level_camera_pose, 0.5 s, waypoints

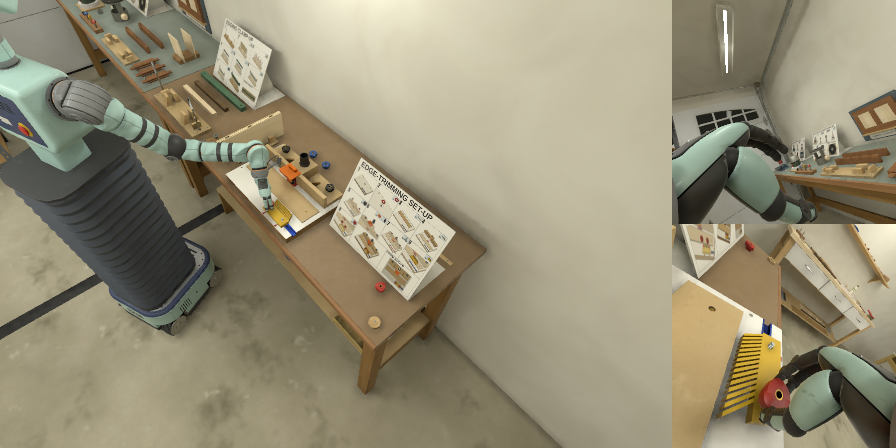R -261 1118 950, 0 100 1, 18 1 -98, 27, tips 14 20 104, 21 61 105, 4 59 105. L -1364 930 1529, 23 61 76, 27 71 -65, 60, tips 12 -3 104, 18 -76 105, 4 -76 105. Base. Camera 1182, 0 80 61, 100 0 0
R435779488500600501518501402027t500500500i500500500m500500500 L159732632523561576527571435060t500500500i500500500m500500500 B500500500

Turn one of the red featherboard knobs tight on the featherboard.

R435779487500600500492500400013t501535485i497480494m501483492 L159732632523561576527571435061m500499500
